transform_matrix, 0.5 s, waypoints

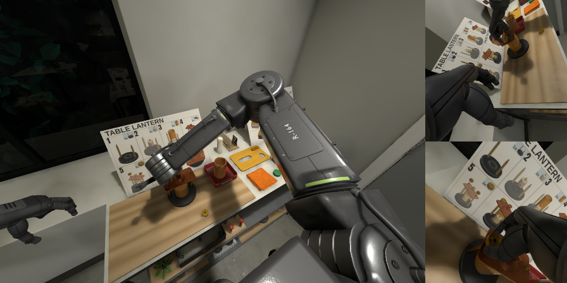R 486 -35 136, -1 1 -100, 100 -2 -1, 11, tips 14 23 104, 12 56 105, 5 37 53, -9 36 48, -18 35 43. L 440 236 205, -1 -1 -100, -52 85 0, 60, tips 13 -3 105, 20 -76 105, 5 -76 105, -9 -34 55, -18 -33 50. Base. Camera 129 -39 591, 67 -38 -64, -49 -87 0
right matrix: 0.020 1.000 -0.011 0.486 1.000 -0.020 0.007 -0.035 0.006 -0.011 -1.000 0.136; gripper: 0.011; thumb: 0.014 0.023 0.104; index: 0.012 0.056 0.105; middle: 0.005 0.037 0.053; ring: -0.009 0.036 0.048; little: -0.018 0.035 0.043
left matrix: -0.851 -0.525 -0.005 0.440 -0.524 0.851 -0.006 0.236 0.008 -0.002 -1.000 0.205; gripper: 0.060; thumb: 0.013 -0.003 0.105; index: 0.020 -0.076 0.105; middle: 0.005 -0.076 0.105; ring: -0.009 -0.034 0.055; little: -0.018 -0.033 0.050
base: 0.000 0.000 0.000

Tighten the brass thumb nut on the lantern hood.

right matrix: 0.916 0.400 0.002 0.485 0.400 -0.916 0.004 -0.036 0.004 -0.003 -1.000 0.137; gripper: 0.000; thumb: 0.013 0.034 0.101; index: 0.014 0.043 0.102; middle: 0.005 0.038 0.053; ring: -0.009 0.036 0.047
left matrix: -0.851 -0.524 -0.006 0.440 -0.524 0.852 -0.005 0.236 0.007 -0.001 -1.000 0.205; gripper: 0.061; ring: -0.009 -0.034 0.054
